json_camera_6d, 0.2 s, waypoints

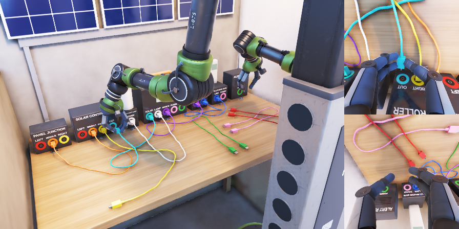R 350 -128 1235, -4 82 58, -88 24 -41, 29, tips 0 -24 145, 12 23 146, -12 23 147. L -225 60 1089, 8 84 54, -91 28 -30, 10, tips 0 12 143, 12 -15 146, -12 -14 146. Base. Camera 584, -4 -89 -45
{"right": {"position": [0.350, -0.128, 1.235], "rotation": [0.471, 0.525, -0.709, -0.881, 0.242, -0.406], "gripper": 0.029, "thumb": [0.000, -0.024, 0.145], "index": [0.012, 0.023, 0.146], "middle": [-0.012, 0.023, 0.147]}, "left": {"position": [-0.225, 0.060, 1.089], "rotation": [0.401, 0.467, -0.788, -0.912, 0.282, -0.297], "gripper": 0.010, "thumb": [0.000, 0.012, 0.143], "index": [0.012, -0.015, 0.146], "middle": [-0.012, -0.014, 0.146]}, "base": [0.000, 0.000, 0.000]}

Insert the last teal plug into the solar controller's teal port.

{"right": {"position": [0.350, -0.128, 1.235], "rotation": [0.471, 0.525, -0.709, -0.881, 0.242, -0.406], "gripper": 0.029, "thumb": [0.000, -0.024, 0.145], "index": [0.012, 0.023, 0.146], "middle": [-0.012, 0.022, 0.147]}, "left": {"position": [-0.239, 0.062, 1.103], "rotation": [0.451, 0.454, -0.768, -0.889, 0.302, -0.344], "gripper": 0.000, "thumb": [0.000, -0.022, 0.120], "index": [0.012, 0.020, 0.125], "middle": [-0.012, 0.020, 0.126]}, "base": [0.000, 0.000, 0.000]}
